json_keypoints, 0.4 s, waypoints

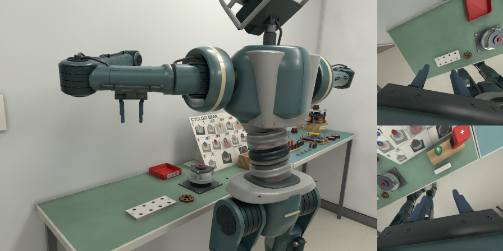R 338 -329 327, 0 0 -100, 1 -100 0, 60. L 341 331 325, 0 0 -100, -34 -94 0, 52. Base. Camera -599 629 503, 85 -48 -20, -49 -87 2
{"right": {"points": [338.1, -329.5, 446.7, 337.2, -289.5, 326.8, 337.8, -369.3, 326.7]}, "left": {"points": [340.8, 331.0, 445.0, 328.6, 297.0, 325.1, 353.2, 364.9, 325.0]}, "base": [0.0, 0.0, 0.000]}

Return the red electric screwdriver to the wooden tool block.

{"done": true}
